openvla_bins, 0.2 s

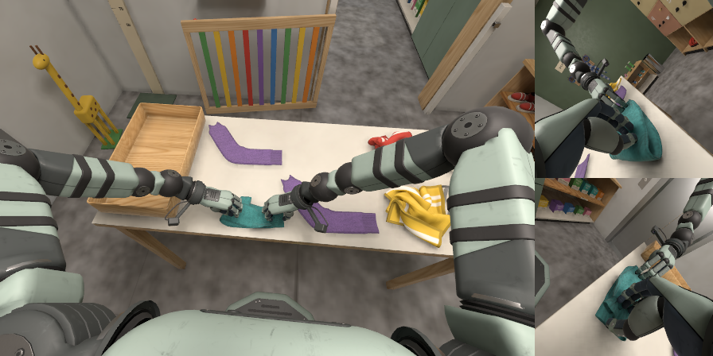R 31 117 707, -4 52 85, -100 -7 -1, 27, tips 12 19 104, 18 59 105, 4 60 105, -11 59 102. L -100 105 706, 35 51 79, -93 10 35, 5, tips 12 -31 104, 18 -48 105, 3 -48 105, -11 -49 102. Base. Head 5 58. Camera 686, 0 -53 -85

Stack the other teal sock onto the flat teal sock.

128 130 131 128 128 128 85 128 128 128 128 128 128 128 128 128 128 128 128 128 129 130 128 128 128 17 128 128 128 128 128 128 128 128 128 128 128 128 128 128 128 128 128
